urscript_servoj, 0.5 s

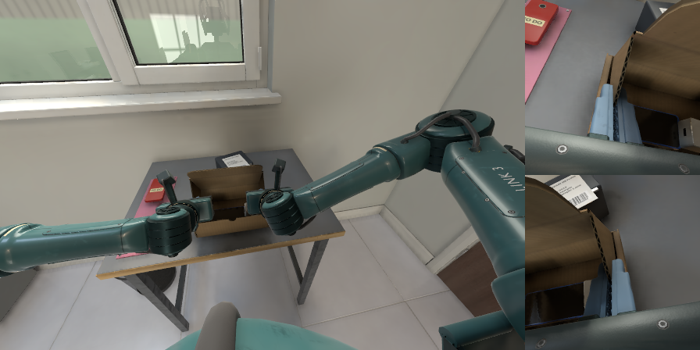R joints 96 30 -116 125 -156 83 112, 496 -90 815, 84 0 -54, -1 -100 -2, 2. L joints 75 37 -94 126 -165 89 94, 495 102 816, 84 1 -54, 2 -100 2, 2. Torso joints 244. Base. Camera 114 -16 1185, 77 -14 -62, -18 -98 0
servoj([1.6823, 0.5241, -2.0224, 2.1797, -2.7298, 1.4403, 1.9581]) # right
rq_move(250) # right
servoj([1.3064, 0.6428, -1.6356, 2.1991, -2.8771, 1.5535, 1.6424]) # left
rq_move(250) # left
set_torso([0.244])
set_base([0.000, 0.000, 0.0000])

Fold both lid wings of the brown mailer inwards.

servoj([1.6868, 0.5371, -2.0166, 2.1973, -2.7133, 1.4333, 1.9491]) # right
rq_move(217) # right
servoj([1.3100, 0.6415, -1.6304, 2.1953, -2.8560, 1.5519, 1.6344]) # left
rq_move(255) # left
set_base([0.000, 0.000, -0.0005])
